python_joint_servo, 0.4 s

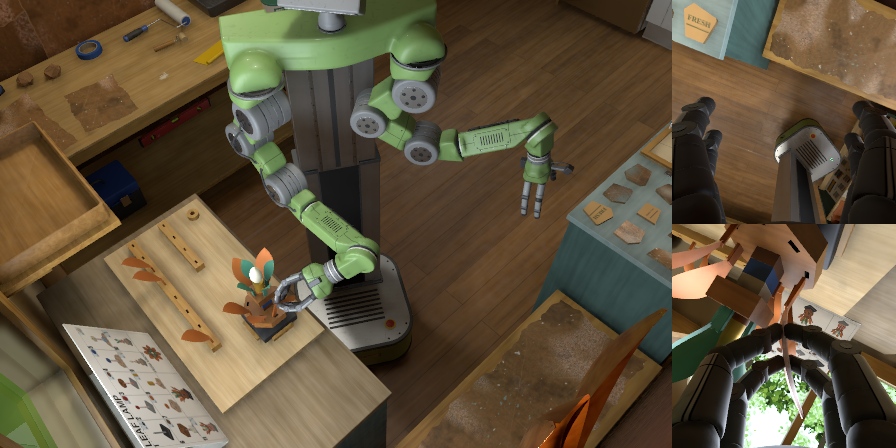R joints -31 -33 74 52 0 -151 38, 403 -242 188, 8 -90 -43, 80 32 -51, 0, tips 18 -6 146, 18 6 145, -18 6 146, -18 -6 146. L joints 65 -45 92 69 133 131 -153, 236 534 209, 9 19 -98, 77 -64 -5, 126, tips 18 74 147, 18 -74 147, -18 -74 147, -18 74 147. Torso joints 827. Base. Camera 1203 -167 1540, -60 7 -80, 19 98 -6
right.servo_j([-0.540, -0.583, 1.289, 0.910, -0.001, -2.643, 0.656])
right.gripper.move(0.000)
right.move_thumb(0.018, -0.006, 0.146)
right.move_index(0.018, 0.006, 0.145)
right.move_middle(-0.018, 0.006, 0.146)
right.move_ring(-0.018, -0.006, 0.146)
left.servo_j([1.139, -0.785, 1.604, 1.201, 2.313, 2.283, -2.668])
left.gripper.move(0.126)
left.move_thumb(0.018, 0.074, 0.147)
left.move_index(0.018, -0.074, 0.147)
left.move_middle(-0.018, -0.074, 0.147)
left.move_ring(-0.018, 0.074, 0.147)
torso.move(0.827)
base.move(0.000, 0.000, 0.000)

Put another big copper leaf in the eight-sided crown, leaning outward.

right.servo_j([-0.546, -0.590, 1.299, 0.908, 0.039, -2.654, 0.674])
right.move_thumb(0.018, 0.014, 0.133)
right.move_index(0.018, -0.021, 0.128)
right.move_middle(-0.018, -0.024, 0.128)
right.move_ring(-0.018, 0.024, 0.127)
base.move(0.000, 0.000, 0.001)
